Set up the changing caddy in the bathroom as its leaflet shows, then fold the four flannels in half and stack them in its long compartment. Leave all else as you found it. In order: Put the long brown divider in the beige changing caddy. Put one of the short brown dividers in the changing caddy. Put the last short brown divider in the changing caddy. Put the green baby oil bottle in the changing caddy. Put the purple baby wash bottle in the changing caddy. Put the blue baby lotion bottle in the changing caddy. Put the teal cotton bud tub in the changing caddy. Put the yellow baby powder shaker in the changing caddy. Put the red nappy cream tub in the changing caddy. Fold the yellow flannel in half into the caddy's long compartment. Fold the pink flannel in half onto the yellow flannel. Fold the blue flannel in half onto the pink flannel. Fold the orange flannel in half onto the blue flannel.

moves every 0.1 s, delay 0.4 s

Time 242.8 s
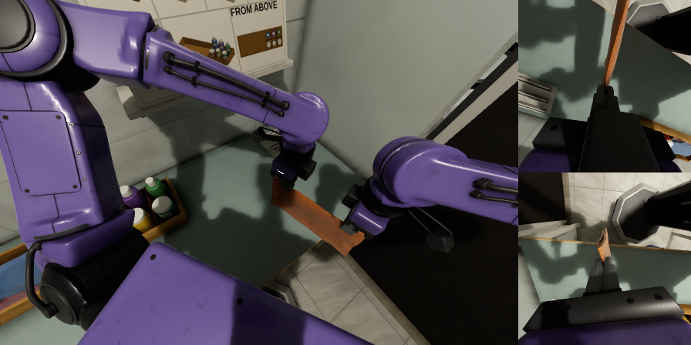C554 R550603284500600500436500423005e615533233 L517603311500600500436500423005e439519306 E522554

B500500510
R500500500500499500500 B500500519
B500500526
B500500534
L499500500 B500500540
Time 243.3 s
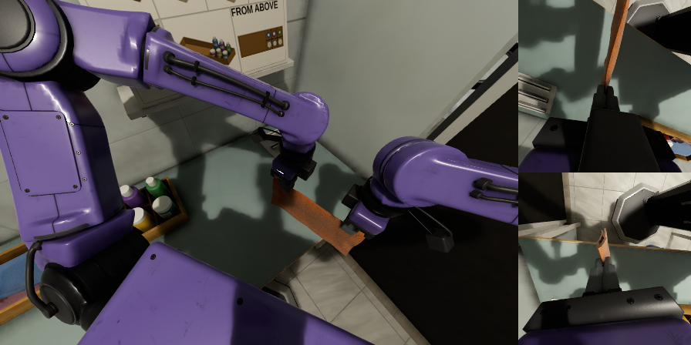C554 R550603284500600500436500423005e615533234 L517603311500600500436500423005e438519306 E522554

R499500500 B500500547
L499500500500499500500 B500500553
B500500559
B500500563
B500500568
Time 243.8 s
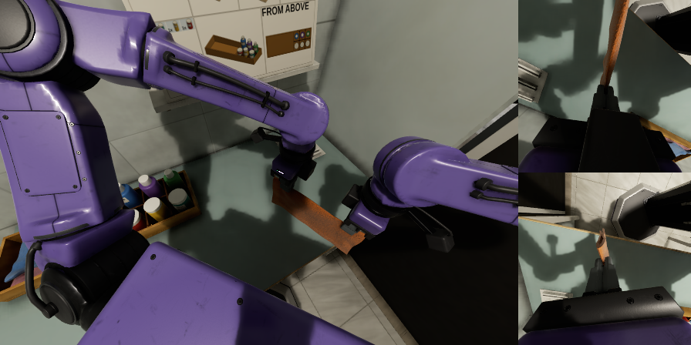C554 R550603284500600500436500423005e615533233 L517603311500600500436500423005e438519306 E522554

B500500573
L499500500 B500500577
B500500579
B500500581
B500500583
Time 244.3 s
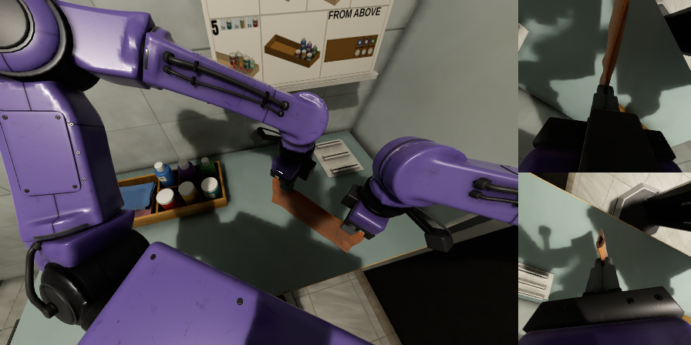C554 R550603284500600500436500423005e615533234 L517603311500600500437500423005e438519306 E522554

R500500500 B500500584
B500500584
B500500584
B500500583
B500500581
